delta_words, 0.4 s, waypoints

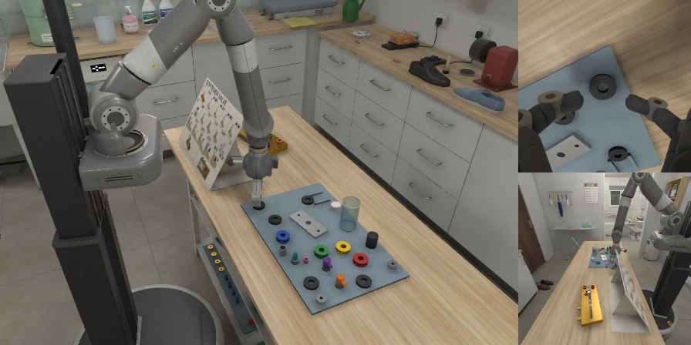R -5 884 1149, 0 100 1, 8 -1 100, 52, tips 0 -39 161, 30 122 159, 0 37 163, -30 122 159. Base. Camera 936, 0 57 82, 100 0 0

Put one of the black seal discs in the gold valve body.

R down 39 tipnear 1 close 1t500500500i500503497m500500500r500503497 B500500500
